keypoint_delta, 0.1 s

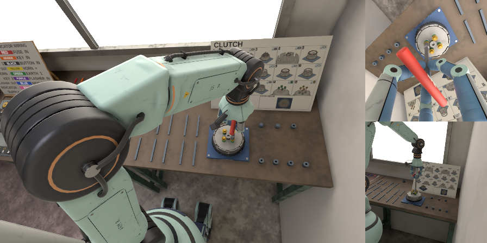R 64 589 300, 0 100 0, -25 0 97, 5, tips 0 -9 146, 10 6 146, -9 4 146. Base. Camera 810, -16 87 47, 98 18 0

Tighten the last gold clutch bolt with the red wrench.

R502499500506500510491500492t502508496i485493491m512495493 B500500500
